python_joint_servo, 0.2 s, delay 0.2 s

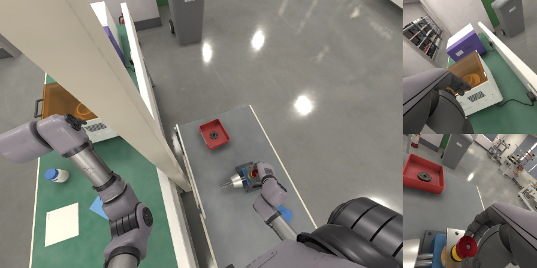R joints -45 3 116 -32 -47 60, 201 -342 124, 1 0 -100, 76 -65 0, 27, tips 8 26 123, 22 68 125, 5 67 124, -12 43 56, -28 40 51. L joints 37 -10 99 -10 -99 -2, 607 214 428, 0 0 -100, -100 0 0, 96, tips 15 12 123, 26 -105 124, 5 -106 125, -16 -106 122, -40 -102 103. Torso joints 675. Base. Head -30 66. Camera 211 -30 945, 35 -20 -91, -50 -87 0
right.servo_j([-0.792, 0.046, 2.033, -0.550, -0.815, 1.053])
right.gripper.move(0.027)
right.move_thumb(0.008, 0.026, 0.123)
right.move_index(0.022, 0.068, 0.125)
right.move_middle(0.005, 0.067, 0.124)
right.move_ring(-0.012, 0.043, 0.056)
right.move_little(-0.028, 0.040, 0.051)
left.servo_j([0.642, -0.173, 1.729, -0.175, -1.722, -0.027])
left.gripper.move(0.096)
left.move_thumb(0.015, 0.012, 0.123)
left.move_index(0.026, -0.105, 0.124)
left.move_middle(0.005, -0.106, 0.125)
left.move_ring(-0.016, -0.106, 0.122)
left.move_little(-0.040, -0.102, 0.103)
torso.move(0.675)
base.move(0.000, 0.000, 0.000)
head.move(-0.524, 1.152)

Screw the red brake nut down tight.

right.servo_j([-0.761, 0.000, 2.022, -0.615, -0.898, 1.154])
right.gripper.move(0.012)
right.move_thumb(0.029, 0.065, 0.105)
right.move_index(0.020, 0.050, 0.119)
right.move_middle(0.005, 0.052, 0.117)
right.move_ring(-0.012, 0.042, 0.056)
head.move(-0.523, 1.151)
